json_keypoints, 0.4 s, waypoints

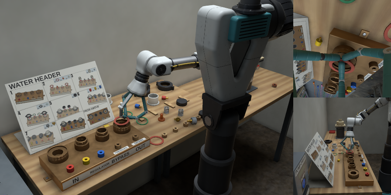R 412 158 69, 2 39 -92, -100 7 1, 7, tips 0 -11 165, 7 2 166, -10 5 167. Base. Camera -590 666 787, 75 -46 -47, -52 -85 1
{"arm": {"points": [409.7, 111.8, 179.5, 425.6, 157.2, 68.8, 399.0, 159.0, 68.9], "thumb": [0.0, -11.1, 165.0], "index": [6.7, 2.4, 165.8], "middle": [-10.0, 4.6, 166.6]}, "base": [0.0, 0.0, 0.000]}

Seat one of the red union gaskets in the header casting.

{"arm": {"points": [407.4, 111.8, 169.0, 420.5, 156.8, 58.1, 400.5, 158.2, 58.1], "thumb": [0.0, -10.8, 165.3], "index": [3.4, 2.3, 164.6], "middle": [-5.9, 3.4, 164.5]}}
